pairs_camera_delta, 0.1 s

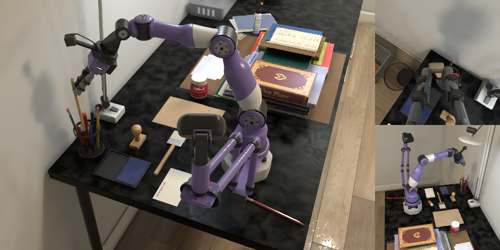R -291 -102 1133, -63 64 44, -21 -69 70, 17. Camera 950, 0 -75 -66

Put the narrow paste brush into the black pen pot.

position x=+1 y=+24 z=+25 rotation rx=+0.1 ry=+0.1 rz=-0.1 grip=-17
